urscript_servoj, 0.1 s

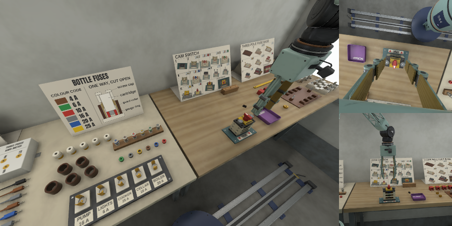R joints 2 10 121 0 49 132, 576 -16 223, 1 0 -100, -72 69 -1, 70. Torso joints 22. Base. Camera 55 238 602, 65 24 -72, 35 -94 0
servoj([0.0300, 0.1724, 2.1053, 0.0024, 0.8530, 2.3048])
rq_move(153)
set_torso([0.022])
set_base([0.000, 0.000, 0.0000])

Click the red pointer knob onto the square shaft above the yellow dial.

servoj([0.0594, 0.1325, 2.0959, -0.0037, 0.9099, 2.2798])
rq_move(150)
set_base([0.000, 0.000, -0.0001])
